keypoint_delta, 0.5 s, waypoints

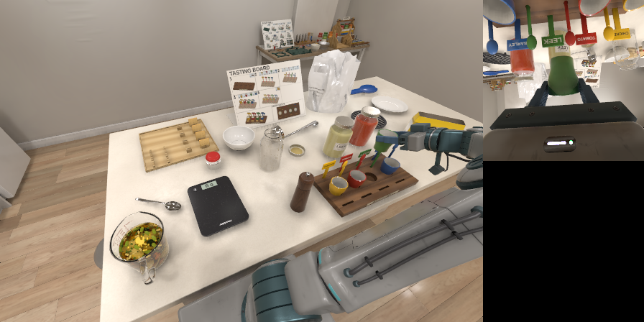R 495 427 563, -39 50 77, -90 -4 -43, 57. Base. Head -24 44. Camera 642, 0 69 72, 100 0 0

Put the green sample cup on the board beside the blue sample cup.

R518614479500480507516487519 B500500500
